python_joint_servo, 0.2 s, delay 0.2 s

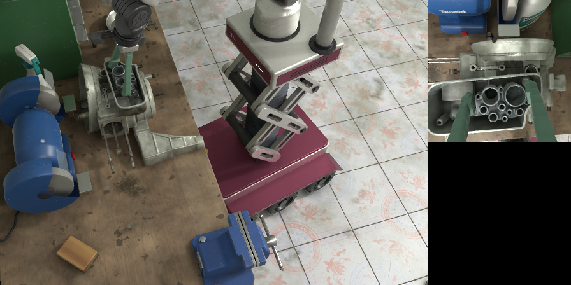R joints -20 29 -16 99 -1 41 10, 603 38 207, 19 -13 -97, -6 -99 12, 86. Torso joints 271. Camera 866 943 1244, -31 -47 -83, -86 51 3
arm.servo_j([-0.345, 0.502, -0.283, 1.734, -0.023, 0.723, 0.179])
arm.gripper.move(0.086)
torso.move(0.271)

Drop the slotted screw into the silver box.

arm.servo_j([-0.343, 0.503, -0.282, 1.733, -0.021, 0.724, 0.176])
arm.gripper.move(0.096)
